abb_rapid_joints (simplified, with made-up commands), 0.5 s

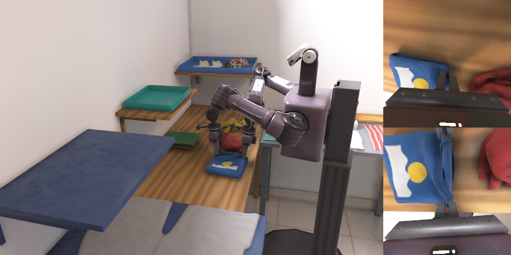R joints 105 24 -103 129 -68 -1 5, 329 -4 823, 9 18 -98, 18 -97 -16, 8. L joints 112 0 -122 79 -73 35 -4, 474 15 822, -16 13 -98, 18 -97 -16, 6. Torso joints 598. Base. Camera -138 1448 1624, 43 -81 -39, -89 -46 -3
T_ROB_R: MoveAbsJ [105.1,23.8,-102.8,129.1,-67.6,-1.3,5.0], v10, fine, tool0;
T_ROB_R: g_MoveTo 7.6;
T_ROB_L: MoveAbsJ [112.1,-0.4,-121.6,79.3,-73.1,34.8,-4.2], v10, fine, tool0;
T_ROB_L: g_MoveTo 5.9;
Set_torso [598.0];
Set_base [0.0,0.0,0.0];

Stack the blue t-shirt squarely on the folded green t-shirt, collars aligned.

T_ROB_R: MoveAbsJ [113.3,19.3,-100.6,128.1,-69.8,7.9,9.8], v80, fine, tool0;
T_ROB_R: g_MoveTo 5.2;
T_ROB_L: MoveAbsJ [118.3,3.7,-121.7,84.7,-70.1,38.4,-2.8], v80, fine, tool0;
T_ROB_L: g_MoveTo 0.0;
